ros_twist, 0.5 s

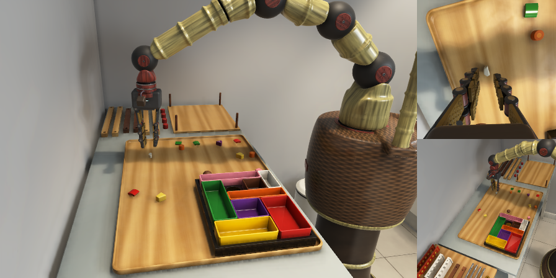R 770 182 930, 0 0 -100, -99 -16 0, 26. Base. Camera 422 1164 1379, 13 -91 -39, -99 -15 3

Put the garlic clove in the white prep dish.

twist: {linear: {x: 0.000, y: 0.000, z: -0.053}, angular: {x: 0.00, y: 0.00, z: 0.03}}
gripper: {position: 0.026}
cmd_vel: {linear: {x: 0.000, y: 0.000}, angular: {z: 0.000}}
